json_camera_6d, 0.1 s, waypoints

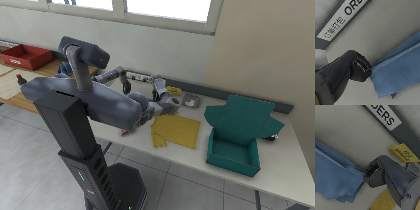R -25 -42 1388, -16 92 35, 29 -29 91, 0, tips 16 38 123, 21 53 124, 4 53 125, -13 49 122, -28 51 110. L -273 -104 1447, -16 93 34, -30 28 -91, 1, tips 16 -40 123, 21 -56 125, 4 -56 125, -13 -52 122, -28 -54 109. Base. Camera 923, 4 -75 -66
{"right": {"position": [-0.025, -0.042, 1.388], "rotation": [-0.944, -0.247, 0.220, 0.288, -0.290, 0.912], "gripper": 0.000, "thumb": [0.016, 0.038, 0.123], "index": [0.021, 0.053, 0.124], "middle": [0.004, 0.053, 0.125], "ring": [-0.013, 0.049, 0.122], "little": [-0.028, 0.051, 0.110]}, "left": {"position": [-0.273, -0.104, 1.447], "rotation": [0.940, 0.249, -0.234, -0.302, 0.283, -0.910], "gripper": 0.001, "thumb": [0.016, -0.040, 0.123], "index": [0.021, -0.056, 0.125], "middle": [0.004, -0.056, 0.125], "ring": [-0.013, -0.052, 0.122], "little": [-0.028, -0.054, 0.109]}, "base": [0.000, 0.000, 0.000]}

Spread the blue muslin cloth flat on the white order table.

{"right": {"position": [-0.020, -0.046, 1.403], "rotation": [-0.944, -0.243, 0.223, 0.280, -0.236, 0.931], "gripper": 0.000, "thumb": [0.016, 0.042, 0.122], "index": [0.021, 0.051, 0.124], "middle": [0.004, 0.052, 0.124], "ring": [-0.013, 0.049, 0.122], "little": [-0.028, 0.051, 0.110]}, "left": {"position": [-0.269, -0.107, 1.462], "rotation": [0.941, 0.246, -0.232, -0.288, 0.225, -0.931], "gripper": 0.001, "thumb": [0.015, -0.043, 0.122], "index": [0.021, -0.054, 0.124], "middle": [0.004, -0.056, 0.124], "ring": [-0.013, -0.052, 0.122], "little": [-0.027, -0.055, 0.109]}, "base": [0.001, 0.000, 0.000]}
